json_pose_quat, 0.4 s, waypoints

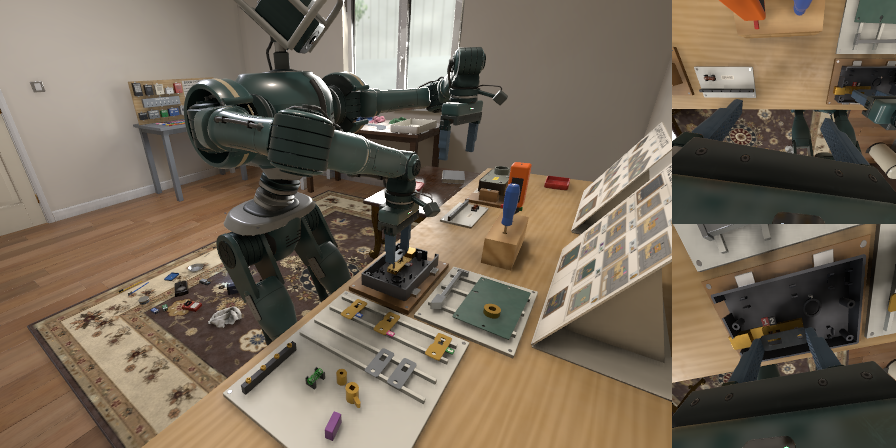R 369 -8 52, 0 0 -100, 0 -100 0, 59. L 401 237 246, -1 0 -100, -22 -98 0, 110. Base. Camera 699 -649 454, -57 71 -42, 79 61 -3
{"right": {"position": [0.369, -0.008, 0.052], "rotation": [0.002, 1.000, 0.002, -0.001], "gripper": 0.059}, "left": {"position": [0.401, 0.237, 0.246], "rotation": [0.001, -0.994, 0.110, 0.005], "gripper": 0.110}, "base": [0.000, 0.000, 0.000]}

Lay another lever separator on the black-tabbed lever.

{"right": {"position": [0.370, -0.006, 0.050], "rotation": [0.001, 1.000, 0.002, -0.002], "gripper": 0.049}}
